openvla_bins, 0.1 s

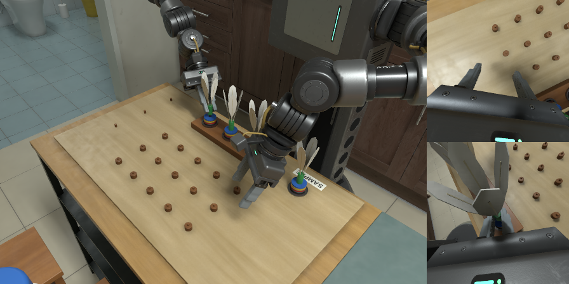R -11 -101 997, 28 95 -10, -93 24 -29, 15. L 63 105 736, -42 73 54, -13 -64 76, 70. Base. Camera 648, 0 -77 -64

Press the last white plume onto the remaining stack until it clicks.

128 129 130 128 128 128 0 128 128 128 128 128 128 161 128 128 128
